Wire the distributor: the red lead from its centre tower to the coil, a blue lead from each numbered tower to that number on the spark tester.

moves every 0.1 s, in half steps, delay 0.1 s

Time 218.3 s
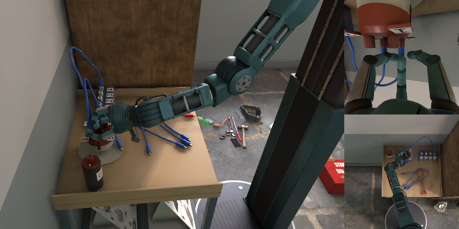C538 R444640416408537511471453416020t500483648i521512652m512493630e550594423

hold
Rt500511500i490494501
Rt500510500i480489490
Rt500508500i479488488
Rt500512496i479488486
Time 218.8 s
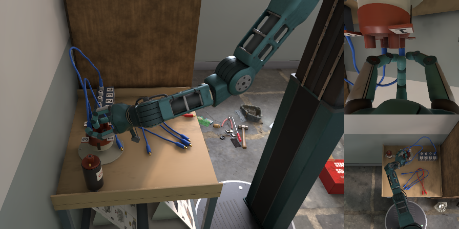C538 R444640416408537512471453417011t500488649i514508652m512493630e550594423

Rt500518490i480488485
Rt500521487
Rt500522486
Rt500523485
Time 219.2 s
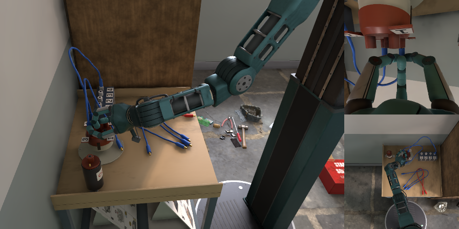C538 R444640416408537512471453417008t500489650i512507650m512493630e550594423

Rt500524484
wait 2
R496504499
R498508500
R498514500
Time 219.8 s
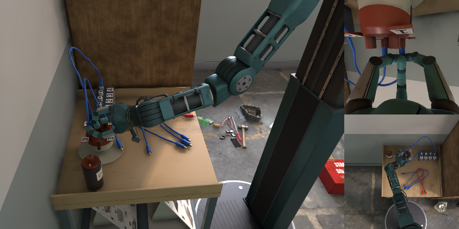C538 R444640416408537512471453417008t500490650i512507650m512493630e550594423

R498518500
R498522500
R496526499
hold
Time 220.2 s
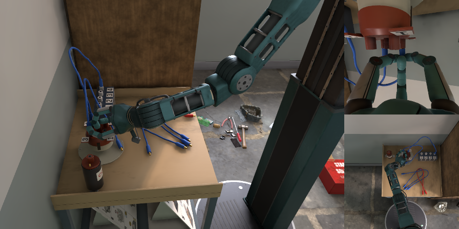C538 R444640417407535512472452417008t500491649i513507650m512493630e549594423

R498526500t500502499
Rt500505496
Rt500509493
Rt500512492
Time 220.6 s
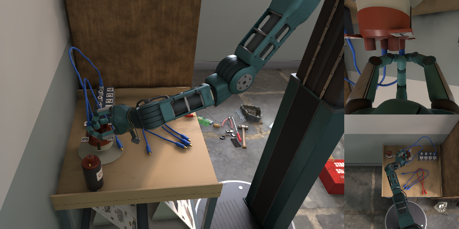C538 R444641416407535511472452417009t500489649i511507649m512493630e549594422

R500524502t500515490
R502526502501500494500t500519488
R504530503
R504534503
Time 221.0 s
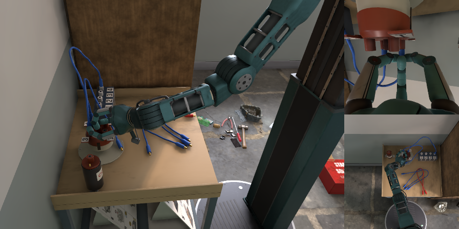C538 R444641416407535511472452417009t500489649i511507649m512493630e549594422

R502536500
hold
R500538500
hold
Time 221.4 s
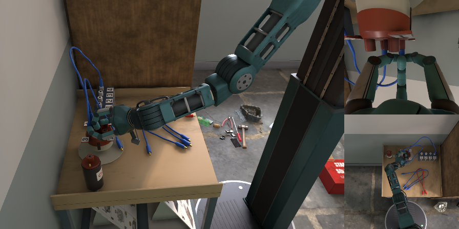C538 R444641416407534512472452417009t500489649i511507649m512493630e548593422

hold
R500526500
R500514500
R500504500
R502494500
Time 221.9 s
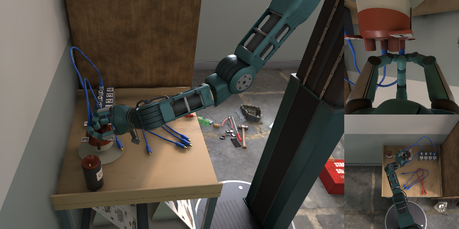C538 R444641416407535512472453417009t500489649i512507649m512493630e549594422

R502492498
hold
hold
Rt500493500i497498496
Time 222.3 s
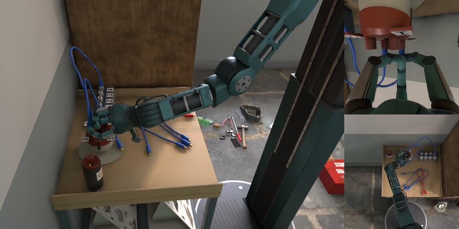C538 R444640416408538512470454417009t500489649i512507649m512493630e550595423

Rt500482501i512507500
Rt500483500i512507500
R502502502t500487498i516509502
Rt500503498i505503503
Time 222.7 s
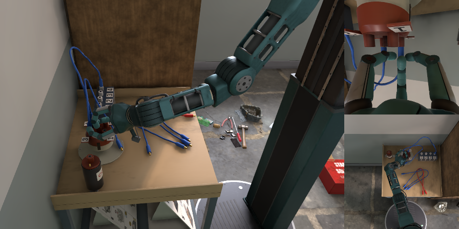C538 R444639416408537512471453417023t500475649i519511648m512493630e550594423

R499502504t500509499i499499503
Rt500511500
Ri496498501
hold
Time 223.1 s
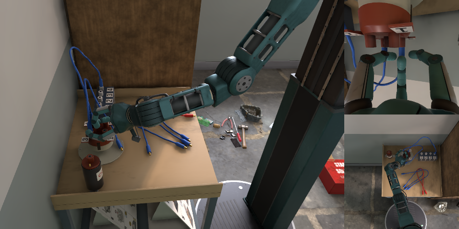C538 R444640416408537512471453417023t500480648i523513652m512493630e550595423

hold
R500502498
hold
R504498499t500499500
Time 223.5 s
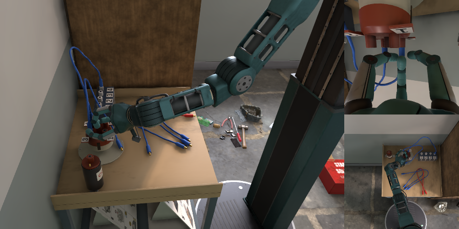C538 R444640416408537512471453417020t500483648i521512652m512493630e550595423

R508496499t500499501
R516492498
R525488497498502498500
R536486501495504495500
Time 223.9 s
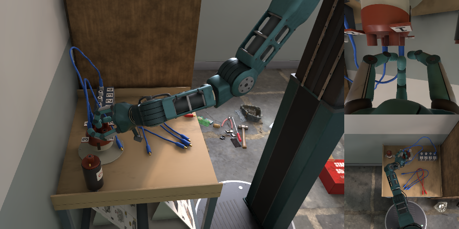C538 R447639416408537512471453417020t500482649i521512652m512493630e552596423

R544486504491506491500
R551488511486510484500
R552490515479514479500t500499500
R552496521473518474500t500499501
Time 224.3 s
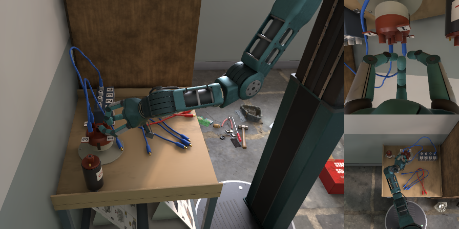C538 R456636417412546513462450422020t500482649i521512652m512493630e558600426

R549504525468518471500t500499501
R545510526464518469500t500499501
R539516525462518469500
R529522522462516471500
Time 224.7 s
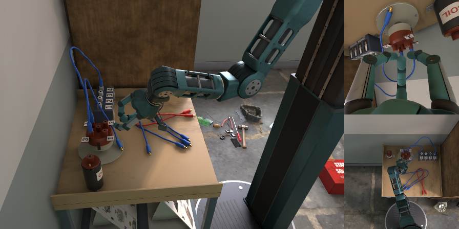C538 R466638422425566510442444441021t500481650i521512652m512493630e560601429

R519528521459514472500
R511538522457512472500t500499501
R503544521457512474500t500498501
R495548520457510478500t500498501
